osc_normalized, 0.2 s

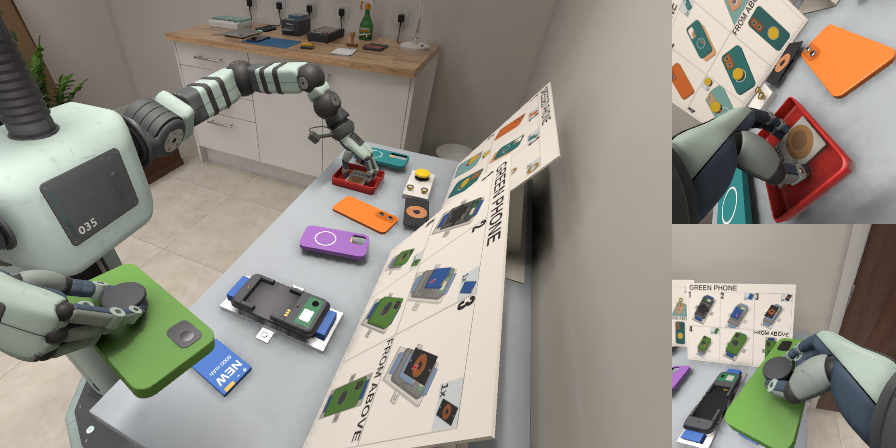R 434 -197 225, 21 73 -65, 96 -27 1, 11, tips 12 23 103, 12 57 105, 5 38 52, -9 36 47. L 476 454 16, 2 -1 -100, -100 5 -2, 47, tips 13 -9 104, 20 -68 105, 6 -69 105, -9 -36 47. Base. Camera 692 -327 497, -26 74 -62, 94 35 3

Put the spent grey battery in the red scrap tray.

[0.000, 0.000, 0.000, 0.000, 0.000, 0.000, 1.00, 0.000, 0.000, 0.000, 0.000, 0.000, 0.000, 0.000, 0.000, 0.000, 0.000, 0.000, 0.000, 0.000, 0.000, 0.000, 0.000, 0.000, 0.000, 0.20, 0.001, 0.048, 0.007, 0.002, -0.026, -0.002, -0.001, -0.027, 0.005, 0.000, 0.000, 0.000, 0.000, 0.000, 0.000]
